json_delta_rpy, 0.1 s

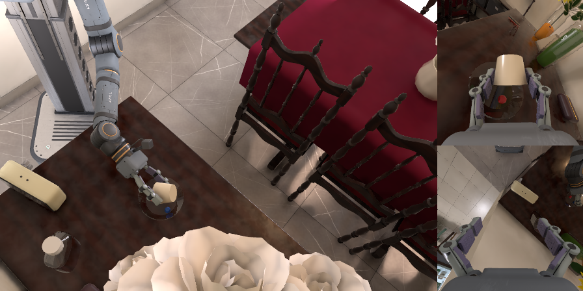R 607 20 408, 0 0 -100, 0 100 0, 106. L 645 466 66, 65 69 -31, 71 -40 58, 61. Camera 965 471 1051, -43 15 -89, 6 99 14

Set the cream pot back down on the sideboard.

{"left": {"position": {"x": 0.3, "y": 2.8, "z": 1.9}, "rotation": {"roll": -4.0, "pitch": 0.7, "yaw": -0.3}, "grip": 0.48}}
